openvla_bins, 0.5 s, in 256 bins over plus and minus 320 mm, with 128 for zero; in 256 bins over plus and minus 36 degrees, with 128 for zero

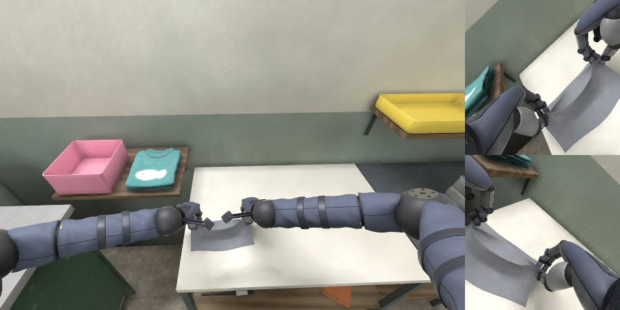R 52 235 738, -4 76 64, -15 -64 75, 1, tips 16 42 123, 23 58 125, 6 57 124, -10 43 56, -22 42 51. L -130 247 724, 4 76 65, -14 65 -75, 0, tips 16 -42 122, 23 -57 125, 6 -57 124, -10 -43 56, -22 -42 51. Base. Head 0 40. Camera 722, 0 -77 -64

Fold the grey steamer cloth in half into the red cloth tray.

129 117 118 128 128 128 0 128 128 128 128 128 128 128 128 128 128 128 128 128 128 128 128 117 118 128 128 128 0 128 128 128 128 128 128 128 128 128 128 128 128 128 128 128 128 128 128 128 128
